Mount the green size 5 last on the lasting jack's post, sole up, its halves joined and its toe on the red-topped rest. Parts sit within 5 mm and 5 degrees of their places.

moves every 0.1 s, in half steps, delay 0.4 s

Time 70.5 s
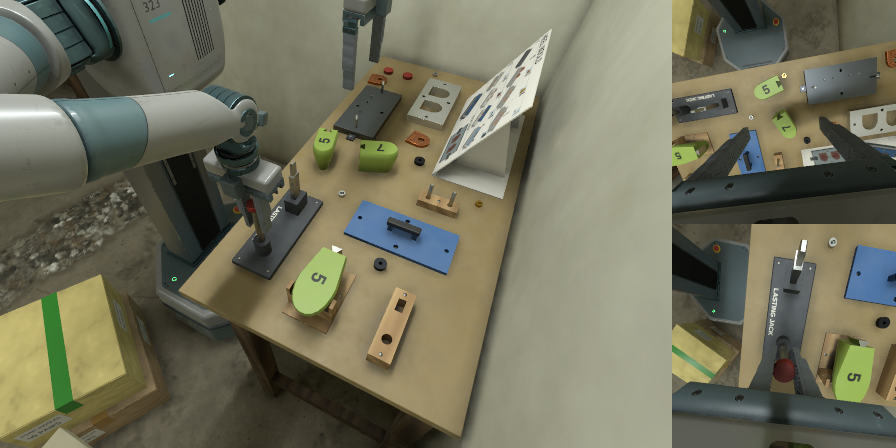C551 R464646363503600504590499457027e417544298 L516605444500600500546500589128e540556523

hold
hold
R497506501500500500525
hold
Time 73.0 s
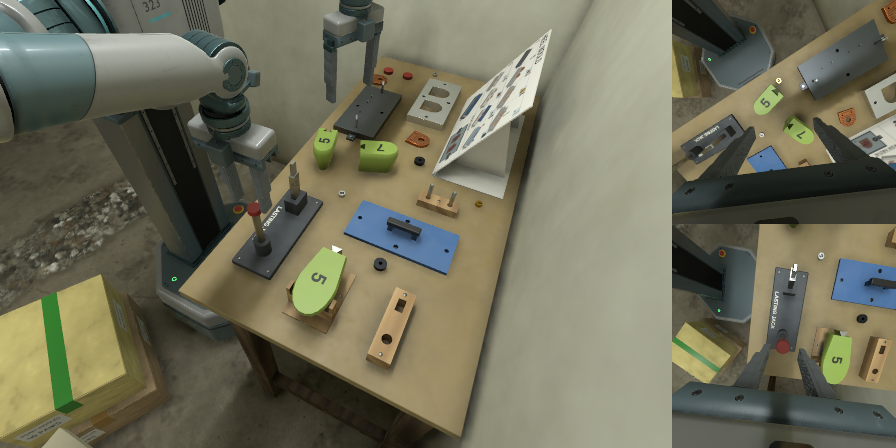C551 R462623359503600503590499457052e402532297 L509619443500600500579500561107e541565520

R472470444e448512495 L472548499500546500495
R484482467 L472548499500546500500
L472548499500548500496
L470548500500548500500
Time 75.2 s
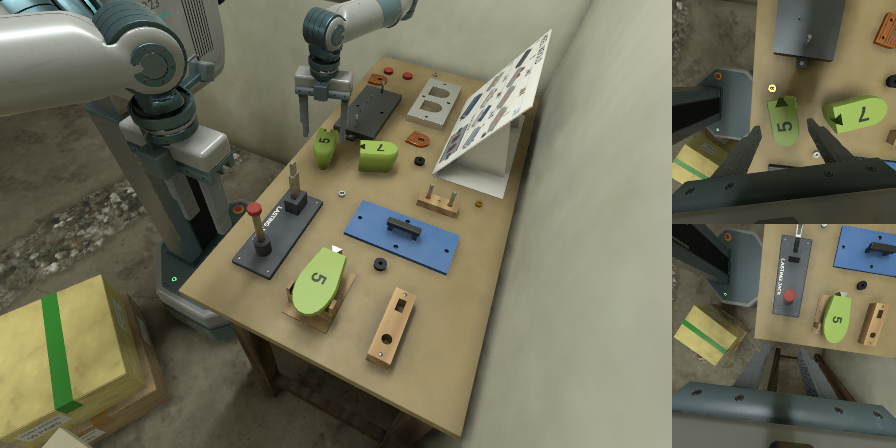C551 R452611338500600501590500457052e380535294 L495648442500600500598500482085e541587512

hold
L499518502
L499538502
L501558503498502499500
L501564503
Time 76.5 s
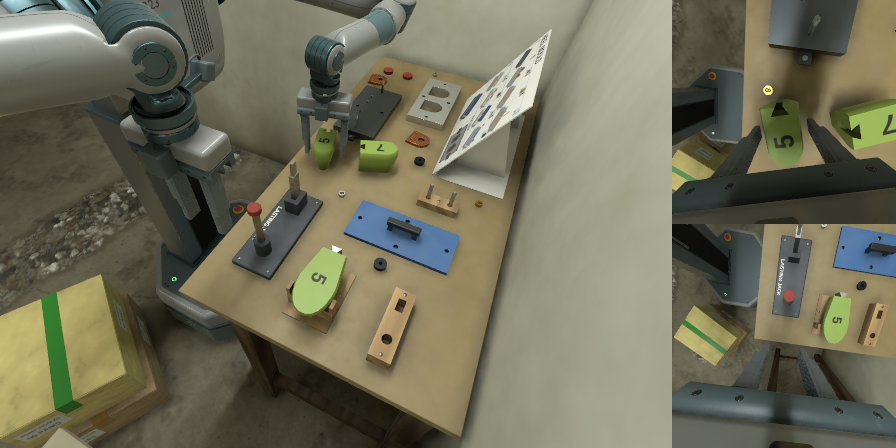C551 R452611338500600501590500457052e380535294 L495663442500600500598500482085e539596515

L499498502500500500490
L499498502500500500490
L499498502500500500490
hold
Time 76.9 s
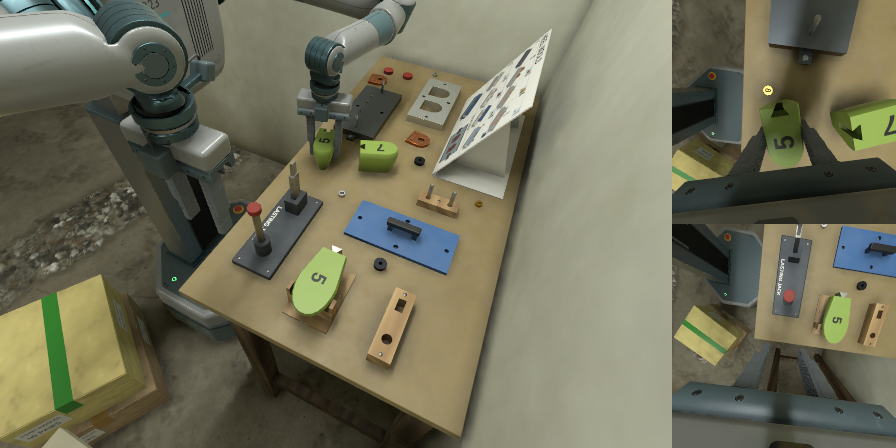C551 R452611338500600501590500457052e380535294 L495663442500600500598500482057e538596515

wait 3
L499474502
L497448501500498500500
L497420497500492500500e515444485
L494406493500484500500
L493418486500472500500
L491438481502462501500
L491458476502456501500
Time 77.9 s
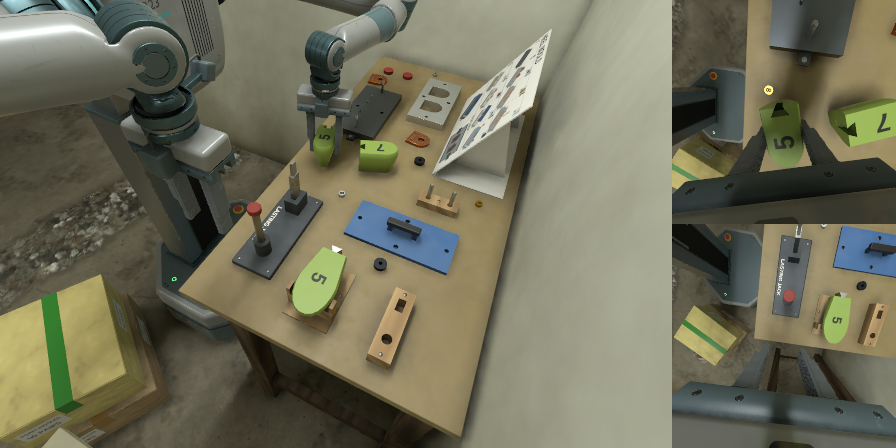C551 R453611338500600501590501457052e380535294 L495657442500600500599500483057e540592514

L490468474500452500500
L490472474500450500500
L488476473500450500500
L490474474500450500500
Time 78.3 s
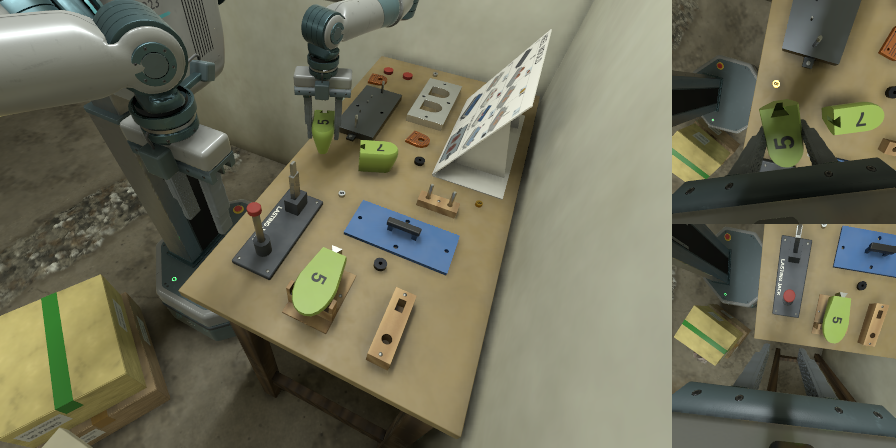C551 R452611338500600501590500457052e380535294 L494645439500600500600500502057e541585509

L489474476500450500500
L490474474498450499500
L489476476498450499500
L488476473500450500500
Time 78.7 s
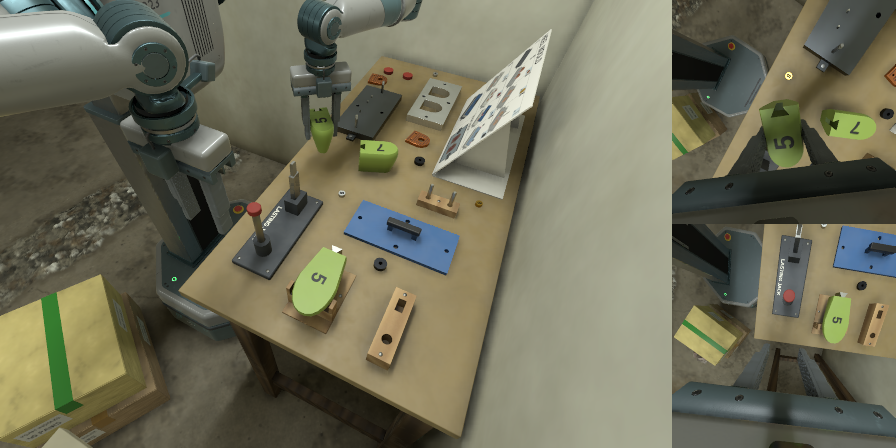C551 R452611338500600501590500457052e380535294 L492641434500600501595500530057e542584502

L487476475499450502500
L488474473499450502500
L489474476500450500500
R498496504 L489474476500450500500
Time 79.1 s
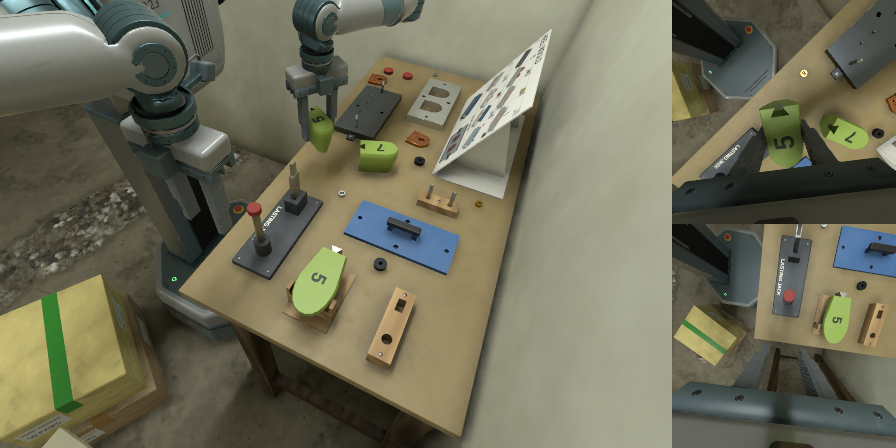C551 R452611338500600501590500457052e380535294 L491638430500600500583500556057e542582496

L490474474500452500500e497480466
L490474474500450500500e498478469
L490474474500450500500e499478471
L489476476498450499500
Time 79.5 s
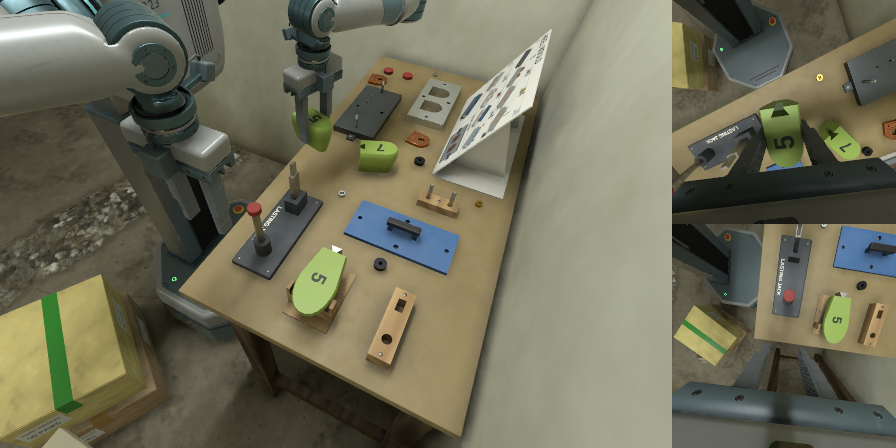C551 R452611338500600501590500457052e380535294 L489634425500600500563500577057e542580490

L490474474498450499500
L489476476500450500500
L489474476500450500500
L489474476500450500500e497452472
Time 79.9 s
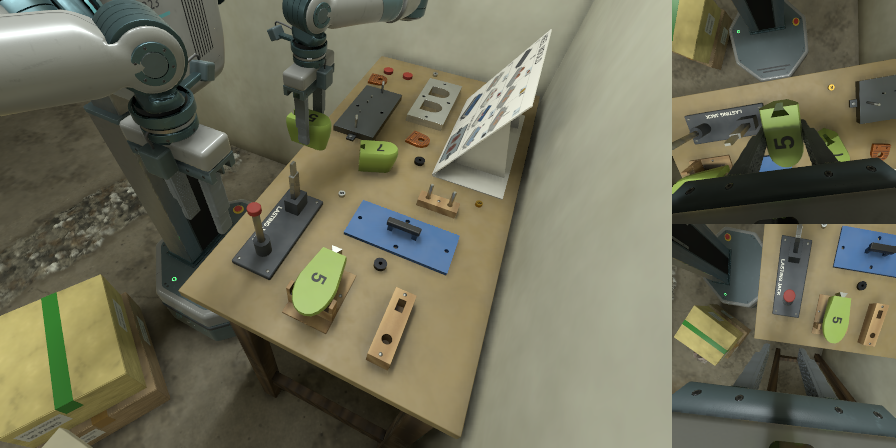C551 R452611338500600501590500457052e380535294 L488630420500600500539500592057e541576484

L490474474498450499500e495442476
L489474476500450500500e496446479
L487474475499452502500e494464478
L490474474499450502500
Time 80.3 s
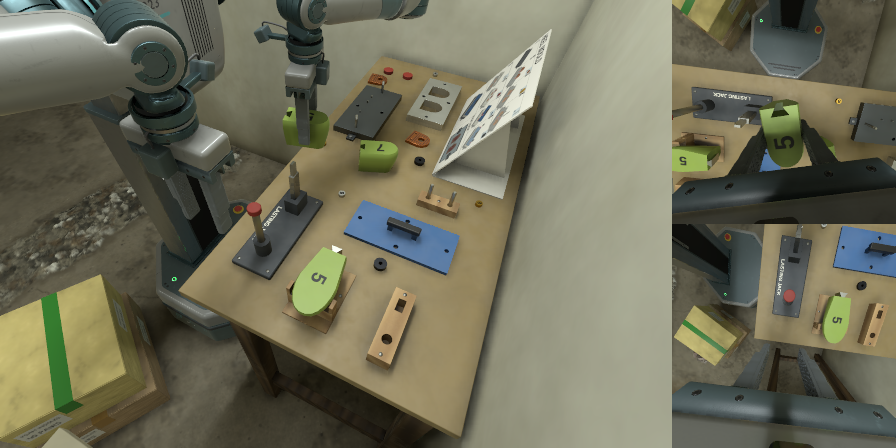C551 R452611338500600501590500457052e380535294 L486627416500600500511500599057e540572479

L490476474500450500500
L490474474498450499500
L489474476498450499500
L489474476498450499500
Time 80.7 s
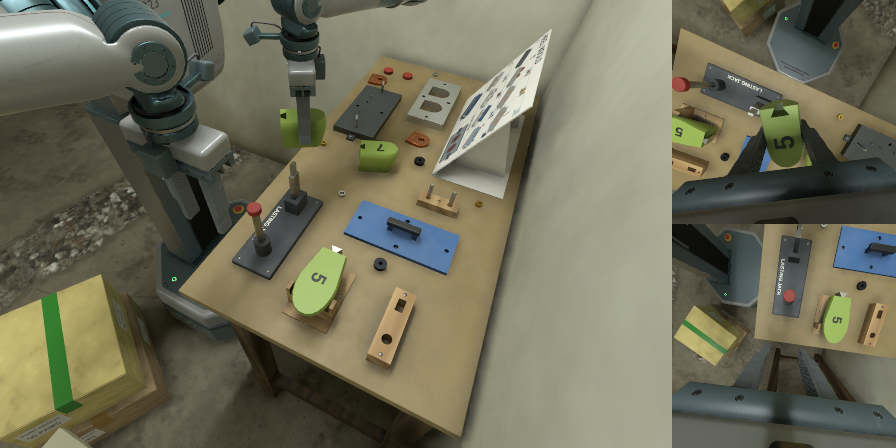C551 R452611338500600501590500457052e380535294 L484623411499600500482500598057e539564475

L489474476500450500500
L489474476500450500500
L490474474500450500500
L490474474500450500500
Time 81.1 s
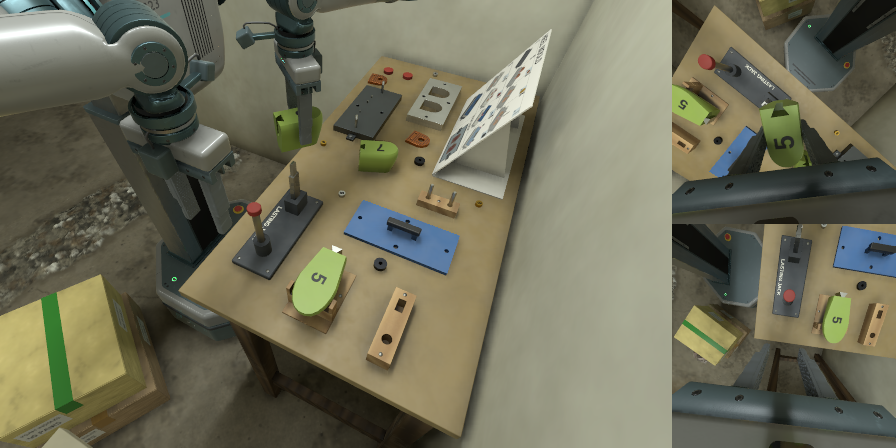C551 R452611338500600501590500457052e380535294 L483619406500600500455500589057e538560470

L489476476500452500500
L489476476498452499500
L488482477498454499500
L491500481498460499500
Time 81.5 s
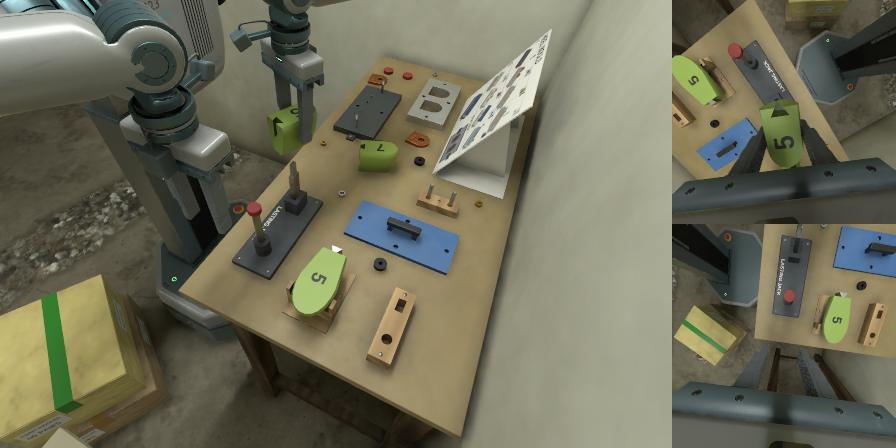C551 R452611338500600501590500457052e380535294 L481615402500600500431500572057e536556466

L491524485499468502500
L495542491499480502500
L497548497499488502500
L497534501
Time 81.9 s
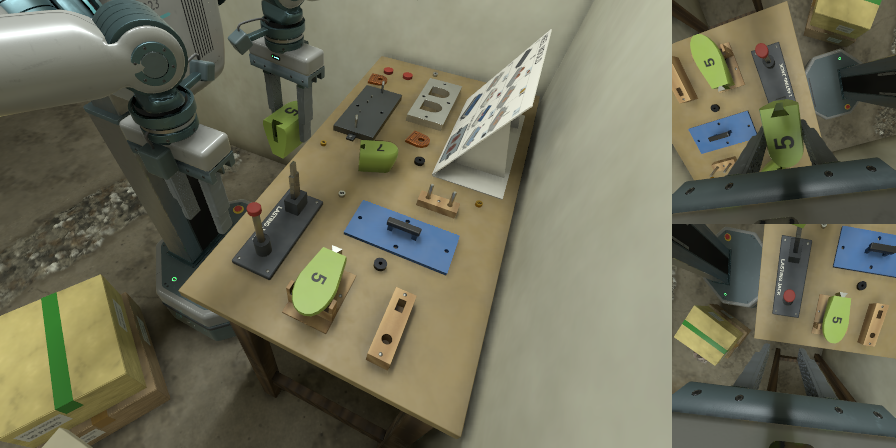C551 R452611338500600501590500457052e381535294 L479613397500600500414500552057e534553462

L497518501
hold
hold
hold
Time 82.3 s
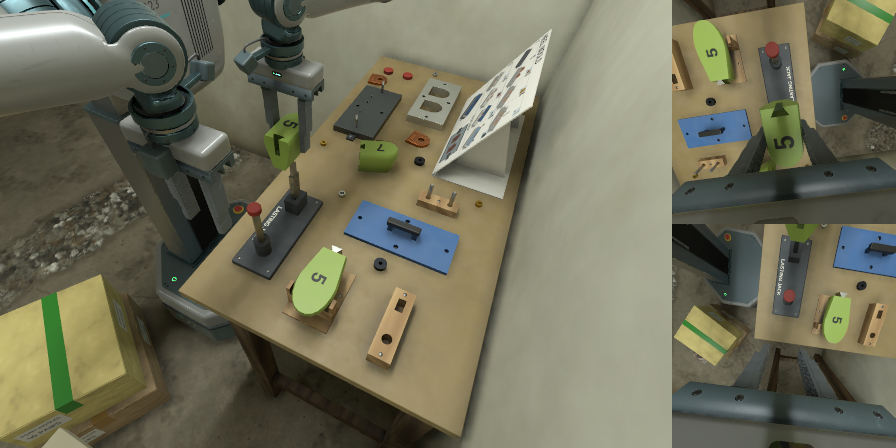C551 R452611338500600501590501457052e381535294 L479620396499600500410499543057e534558461

L501498503501500498500
L502500501
L502504501
L500508500
L499510502
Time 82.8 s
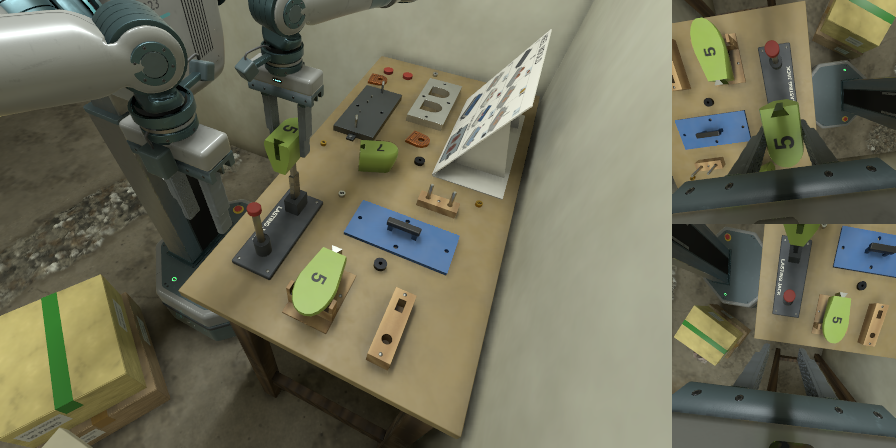C551 R452611338500600501590500457052e380535294 L479621396499600500410500543057e534558461

L499512502
L499520502
L499526502
L498530504
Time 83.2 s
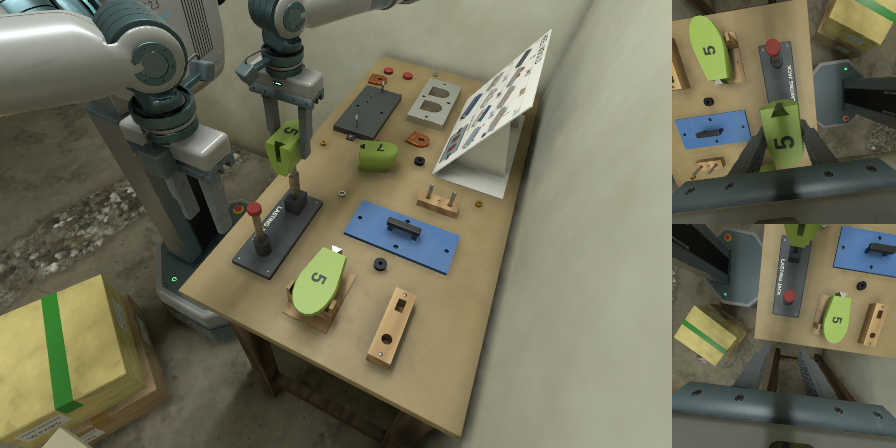C551 R452611338500600501590500457052e381535294 L479623395500600500410500543057e534559460

L498530504
L498526504
L498522504
L498518504
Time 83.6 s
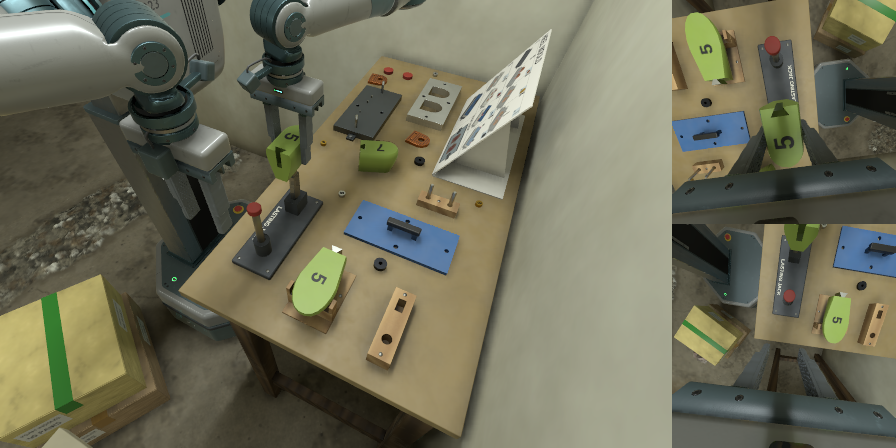C551 R452611338500600501590500457052e381535294 L479627395500600500410500543057e534562460

L499514502
L499508502
hold
hold
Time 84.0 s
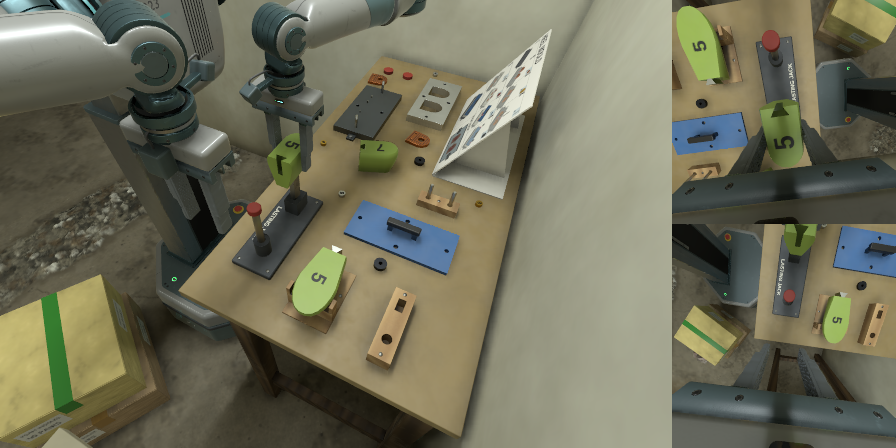C551 R452611338500600501590500457052e381535294 L479632395500600500410500543057e534565460

hold
L500508504500500500527
hold
L499506502
hold
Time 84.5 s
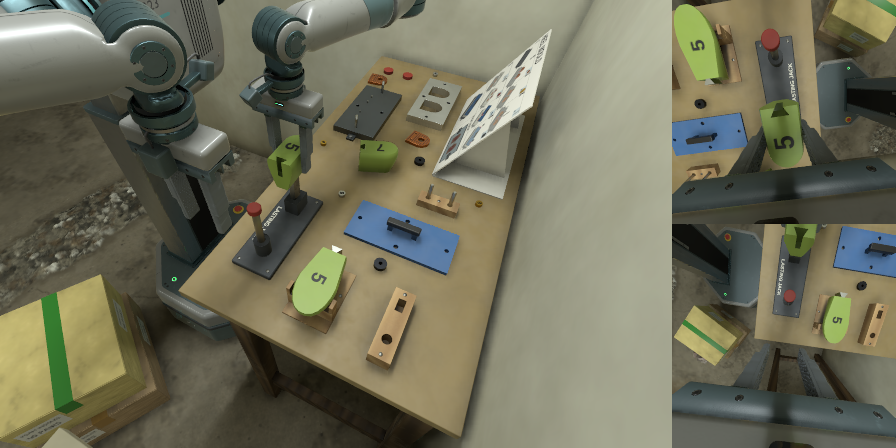C551 R452611338500600501590500457052e381535294 L479632395500600500410500543057e534566460

hold
hold
hold
hold
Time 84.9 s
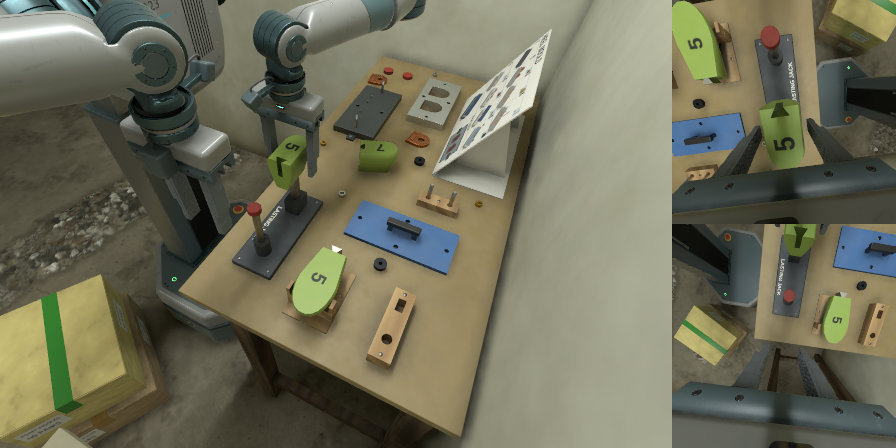C551 R452611338500600501590501457052e381535294 L479633395500600501410500543084e534566460

R517510505498500499504 L498472504
R535524509498500499512 L498446504
R562542512 L500420504
R583554514500500500508 L502412510e499440508
R598564516 L506418527e505444524
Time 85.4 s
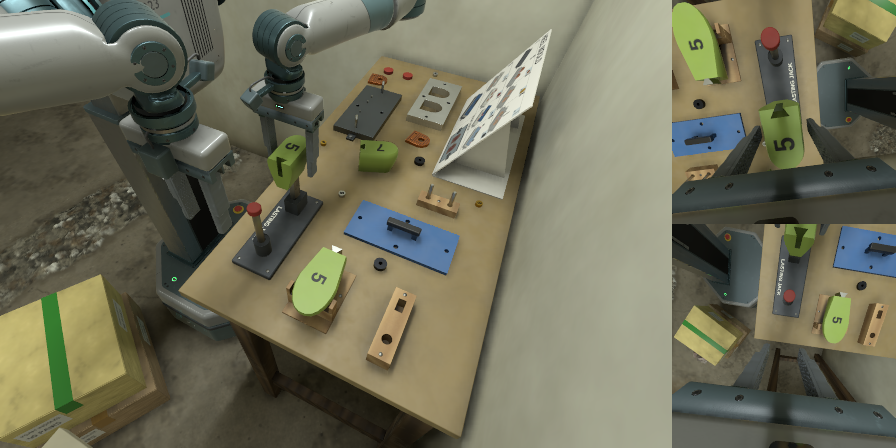C551 R452611338500600501590500457052e381535294 L479633395500600500410500543084e534566460

R605568519499500497509 L512430549e514452548
R607570520499500497500 L519452582500502500500
R607570520499500497508 L526470607
R609570519e616526528 L530482626
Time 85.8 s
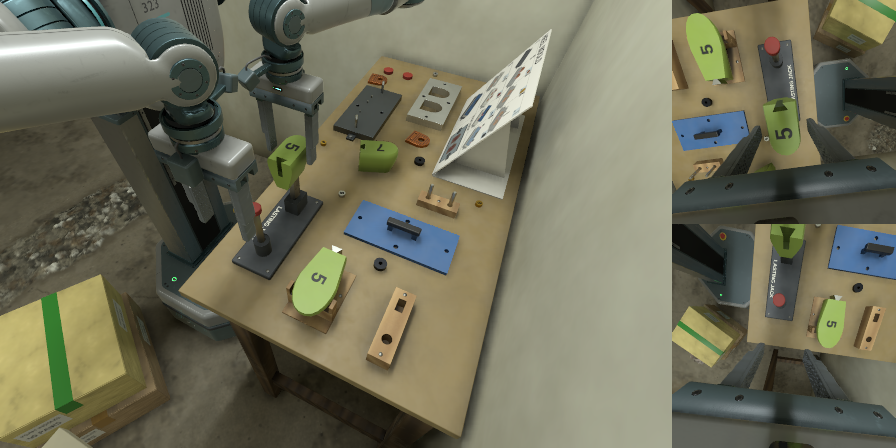C551 R463618340499600500590501457072e396534295 L479621396500600500410500543084e534556461

R608572518499502497506e611532530 L531488631
R600572515e607534535 L532488627
R588570514 L529490619
R561564509 L523490597
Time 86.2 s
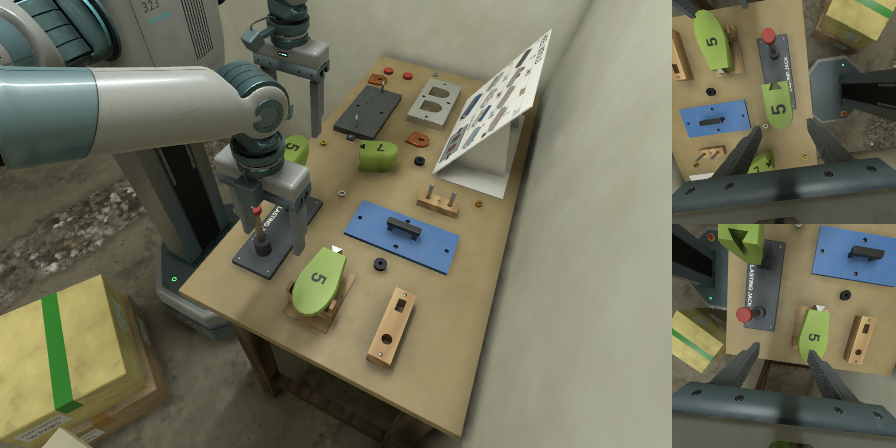C551 R480630342499600500590501457089e415537299 L483613409500600500410500544084e538552475

R536552507 L514492574
R514534504 L507496544
hold
hold
